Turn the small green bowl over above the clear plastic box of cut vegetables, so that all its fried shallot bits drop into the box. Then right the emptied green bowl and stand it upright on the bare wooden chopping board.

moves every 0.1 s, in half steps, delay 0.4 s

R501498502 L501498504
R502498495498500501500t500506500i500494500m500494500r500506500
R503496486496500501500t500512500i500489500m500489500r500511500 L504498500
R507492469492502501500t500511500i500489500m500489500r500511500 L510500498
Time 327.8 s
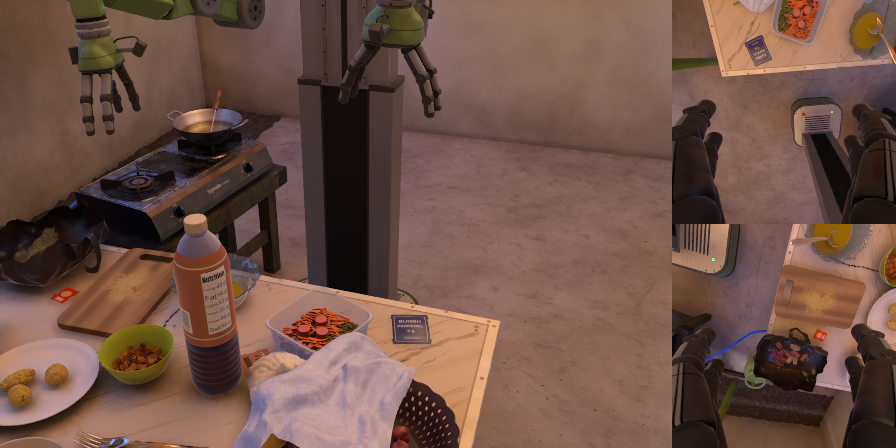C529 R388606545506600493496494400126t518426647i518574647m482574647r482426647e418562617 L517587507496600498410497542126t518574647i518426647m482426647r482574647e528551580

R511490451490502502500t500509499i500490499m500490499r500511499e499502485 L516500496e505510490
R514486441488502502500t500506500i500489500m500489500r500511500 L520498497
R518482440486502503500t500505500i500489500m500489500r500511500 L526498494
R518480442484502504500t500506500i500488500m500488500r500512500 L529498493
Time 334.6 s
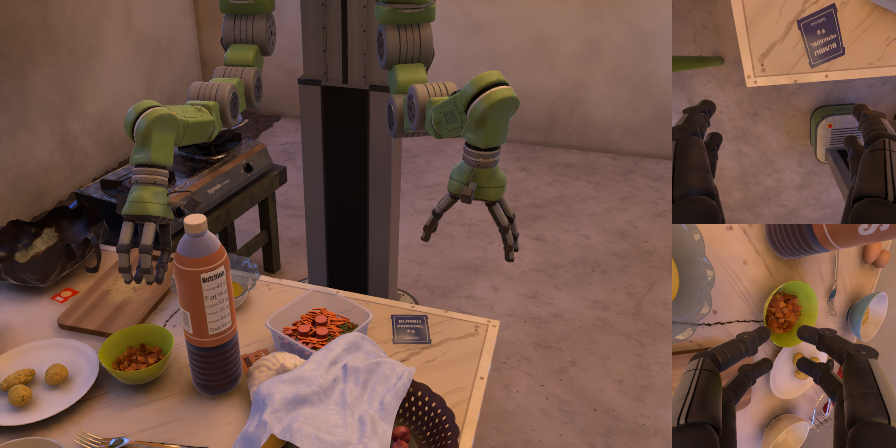C529 R413653476495583445492444417024t518480647i518520646m482520646r482480646e428617586 L552649495496600499410497542126t518574647i518426647m482426647r482574647e543614568

R500514504e500520496 L499516503e500520496
Re500508496 Le500510496
hold
hold
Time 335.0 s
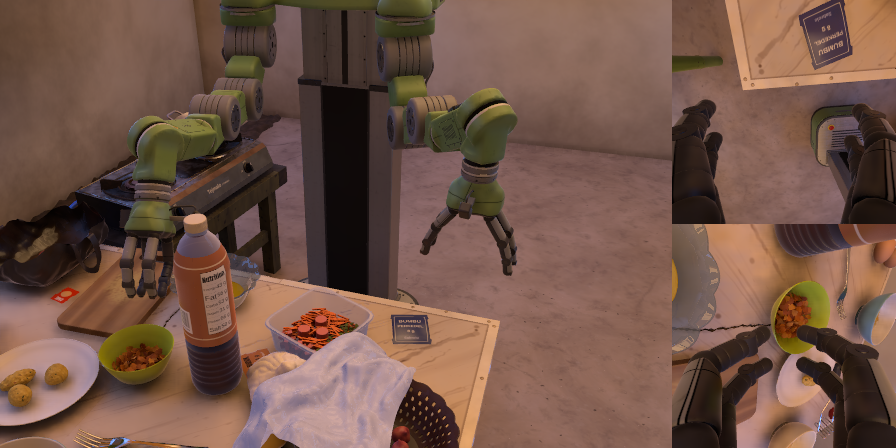C529 R413660476495583445492444417024t518480647i518520646m482520646r482480646e428624586 L552656495496600499409497542126t518574647i518426647m482426647r482574647e543621567

hold
hold
R500514494
R501528485497500499500t500501500i500498500m500498500r500501500
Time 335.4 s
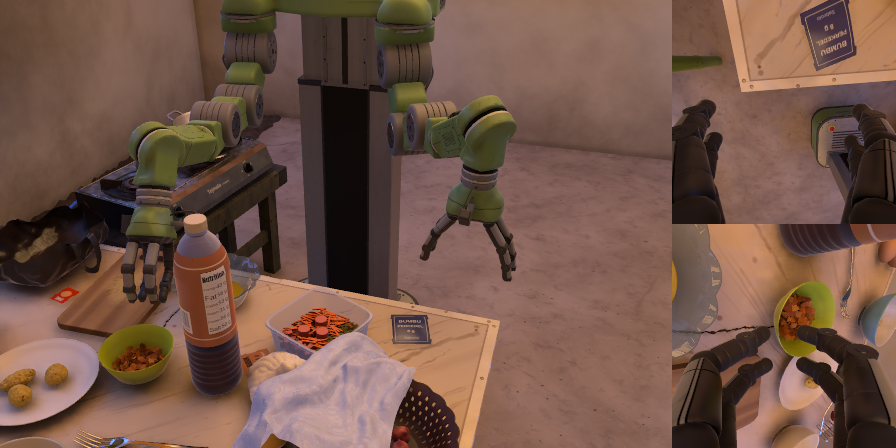C529 R413661476495583445492444417024t518480647i518520646m482520646r482480646e428626586 L552657495496600499409497542126t518574647i518426647m482426647r482574647e543622567

R498542479496500500500t500503499i500495499m500495499r500505499
R497548480t500502500i500499500m500499500r500502500
R497546482t500504500i500496500m500496500r500504500
R498538484t500502499i500497499m500497499r500503499
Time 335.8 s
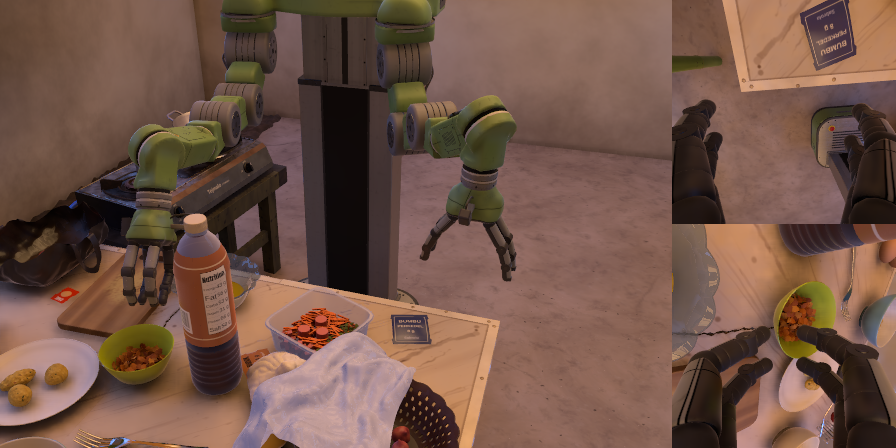C529 R414664474495583444492444417024t518480647i518520646m482520646r482480646e428625585 L552657495496600499409497542126t518574647i518426647m482426647r482574647e543622567

R498528490t500501500i500499500m500499500r500501500 L500498504
R499516498498500501500t500504501i500496501m500496501r500504501
R499506503t500503501i500497501m500497501r500503501
Rt500504500
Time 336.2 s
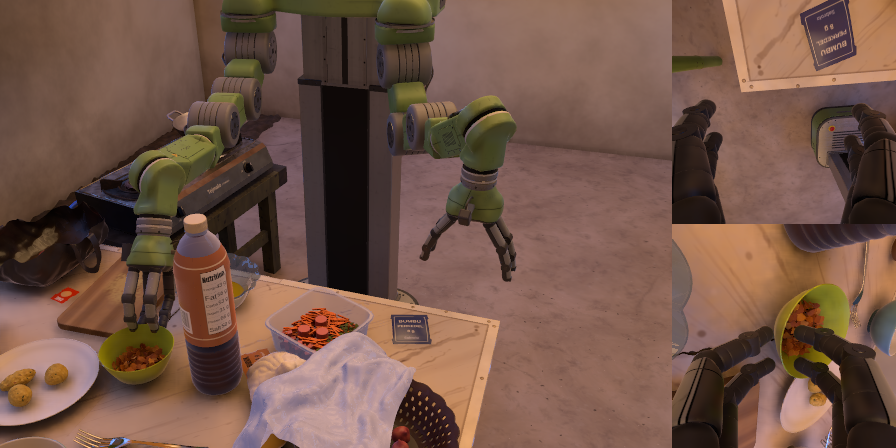C529 R413674469495582443492443418016t518484646i518516646m482516646r482484646e428623581 L552657495496600499409497542126t518574647i518426647m482426647r482574647e543622567

Rt500505498i500493497m500493497r500507497
Rt500502500i500498500m500498500r500502500
Rt500504500i500496500m500496500r500504500
Rt500503501
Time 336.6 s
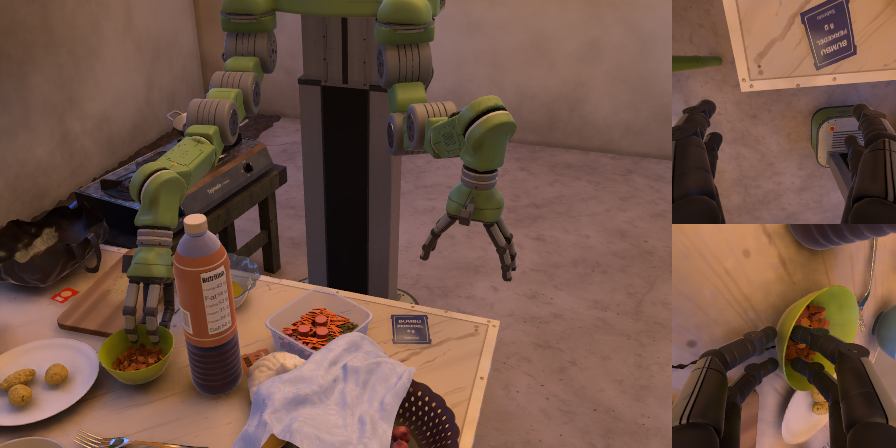C529 R413676468495582443492443419010t518487647i518513647m482513647r482487647e428622581 L552657495496600499409497542126t518574647i518426647m482426647r482574647e543622568

Rt500504500i500496500m500496500r500504500
Rt500499500i500501500m500498500r500504500
Rt500503498i500496498m500496498r500504498
Rt500508496i500488495m500489495r500511495
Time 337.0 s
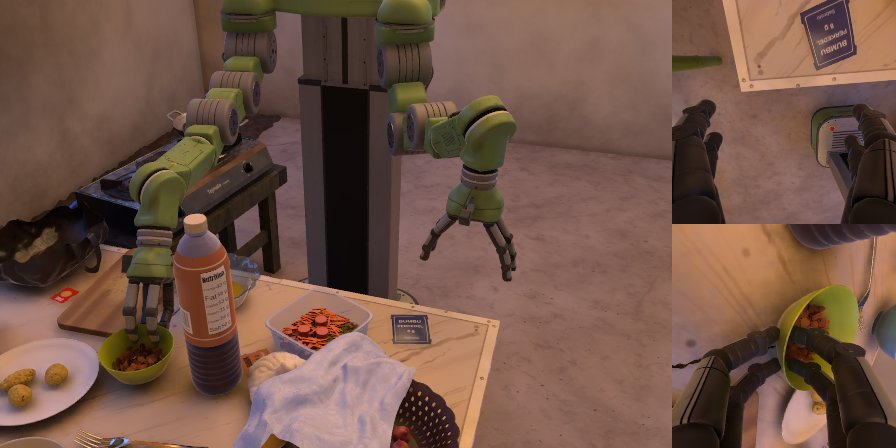C529 R413676468494582443492443419002t518491647i518510646m482510646r482491646e428622581 L552657495496600499409497542126t518574647i518426647m482426647r482574647e543622567

Rt500513494i500481491m500482491r500518491
Rt500513494i500481491m500481490r500518490
Rm500482491
hold
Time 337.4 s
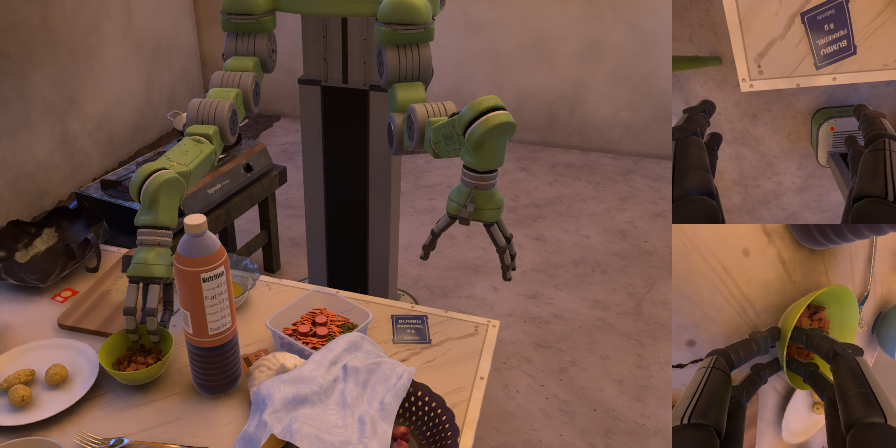C529 R413676468494582443492443418000t518492646i518509646m482508646r482492646e428622581 L552657495496600499409497542126t518574647i518426647m482426647r482574647e543622567

Rr500517491
hold
R500496506
R500484506
R499470509e498508501
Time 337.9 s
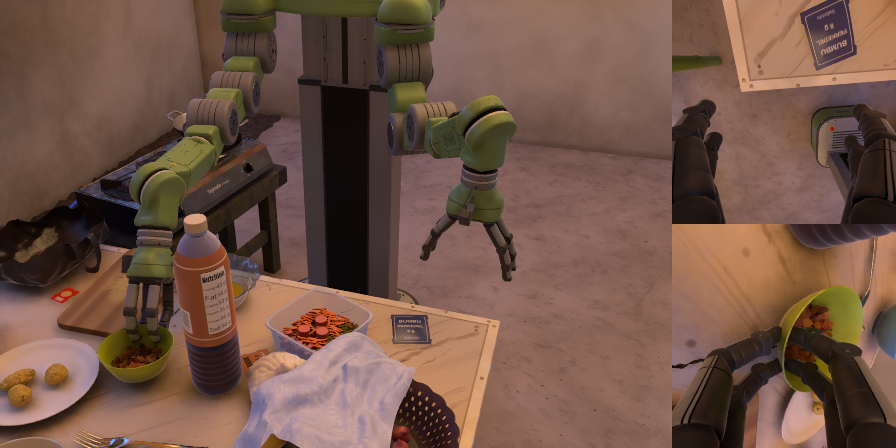C529 R413676468494582443492443418000t519493646i518507646m482507646r482493646e428622581 L552657495496600499409497542126t518574647i518426647m482426647r482574647e543622568

R499446520500494500500e495516504
R497428536503488501500
R498416556503480501500
R502428578506474500500
R508440593506470500500
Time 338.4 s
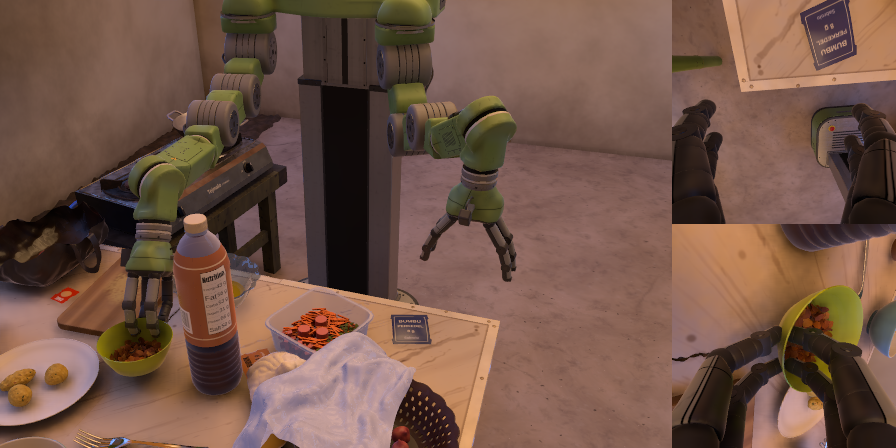C529 R413671469495582443494443418000t519493646i518507646m482507646r482493646e428625582 L552658495496600499409497542126t518574647i518426647m482426647r482574647e543622567

R515452599507468502500
R527464599507468502500
R542470593506466500500
R564476572506464504500
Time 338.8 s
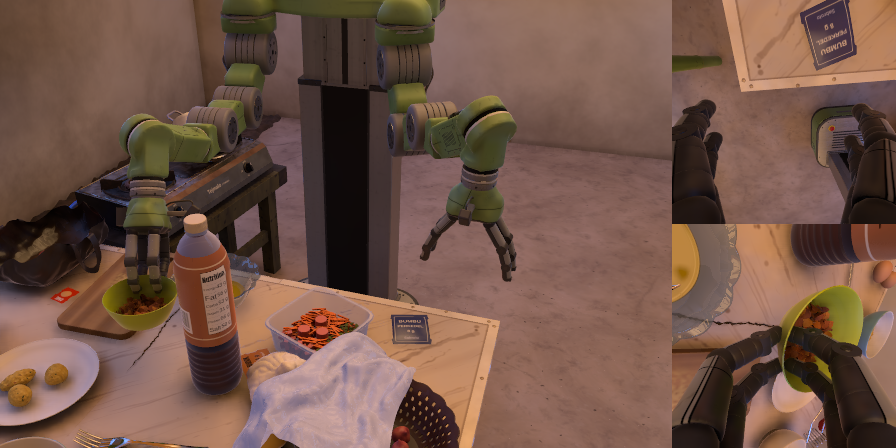C529 R413656481503583445506445417000t519493646i518507646m482507646r482493646e426629587 L552657495496600499409497542126t518574647i518426647m482426647r482574647e543622567

R582482546505464509500
R590486506506466515500
R585492471506468521500
R576492452504472526500
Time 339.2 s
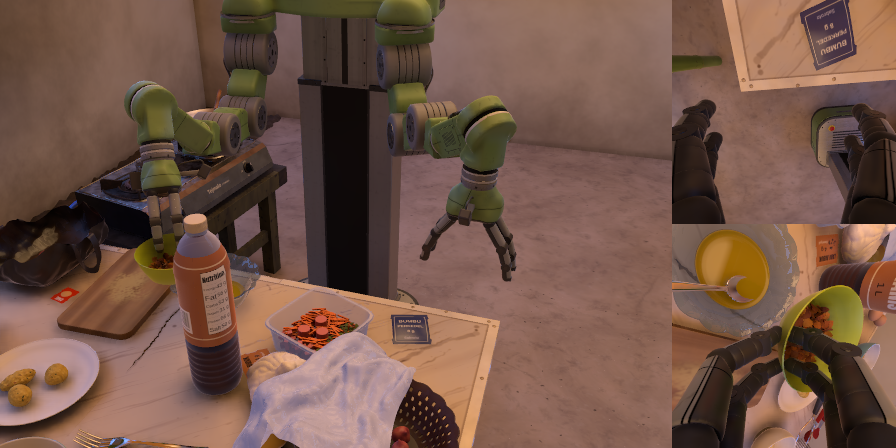C529 R423649502515585450529448420000t519493646i518507646m482507646r482493646e427636598 L552657495496600499409497542126t518574647i518426647m482426647r482574647e543622567

R564494448502476527500
R553492449501478530500
R548492452497480531500
R547492454496480534500
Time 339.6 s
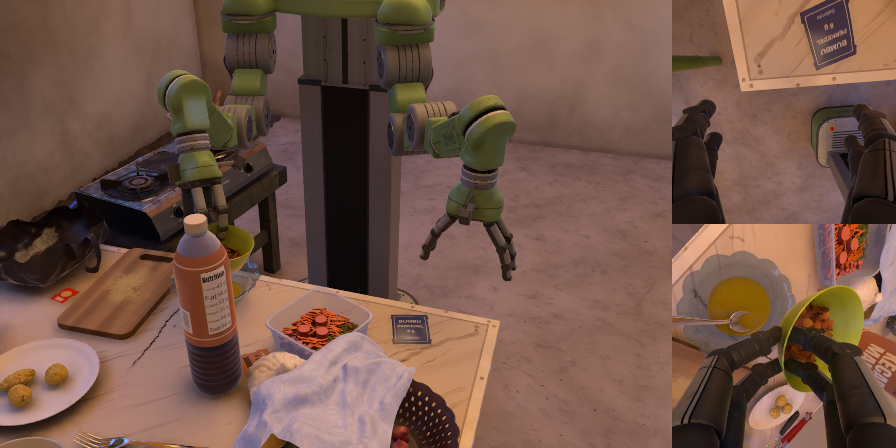C529 R439647500514589456552455427000t519493646i518507646m482507646r482493646e434632595 L552657495496600499409497542126t518574647i518426647m482426647r482574647e543622567

R544494458494482534500
R539496462493484533500
R536498465491484533500
R534498466491486533500
